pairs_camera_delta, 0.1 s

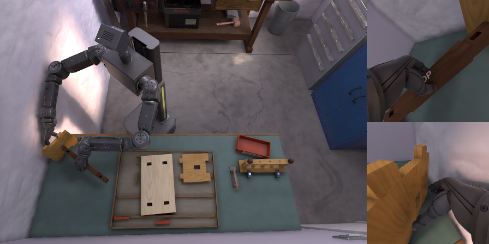R -787 136 1250, 45 68 58, -61 71 -36, 81, tips 13 -10 103, 18 89 104, 3 90 105, -11 90 102, -24 88 86. L -597 253 1192, -4 43 90, 62 -70 36, 21, tips 12 -21 105, 17 -56 105, 3 -55 106, -10 -54 102, -23 -53 91. Base. Camera 1306, 5 -43 -90

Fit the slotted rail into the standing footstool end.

R: position x=+4 y=+3 z=-1 thumb thumb_x=+0 thumb_y=+0 thumb_z=+0 index index_x=+0 index_y=+0 index_z=+0 middle middle_x=+0 middle_y=+0 middle_z=+0 ring ring_x=+0 ring_y=+0 ring_z=+0 little little_x=+0 little_y=+0 little_z=+0 | L: position x=-5 y=-2 z=-1 rotation rx=+0.6 ry=-0.2 rz=+0.7 grip=-15 thumb thumb_x=+0 thumb_y=-16 thumb_z=-4 index index_x=+0 index_y=+9 index_z=-2 middle middle_x=+0 middle_y=+5 middle_z=-1 ring ring_x=+0 ring_y=+2 ring_z=-1 little little_x=+0 little_y=+1 little_z=+0 | base forward=+0 left=+0 turn_left=+0.0
